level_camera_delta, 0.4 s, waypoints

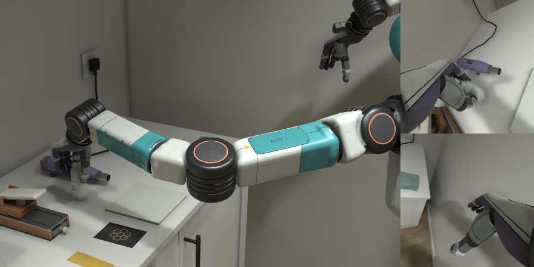R 380 448 1491, 0 100 0, -34 0 94, 93, tips 15 -10 122, 21 103 119, 4 105 123, -13 105 119, -28 101 98. L -297 633 1218, -3 100 4, 57 5 -82, 35, tips 15 -22 122, 21 -72 123, 4 -72 123, -12 -73 120, -28 -74 108. Camera 1565, 0 39 92, 100 -1 0

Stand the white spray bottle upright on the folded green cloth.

R500500500 L500500500500500500481t500495498i500509499m500506500r500512500l500510500
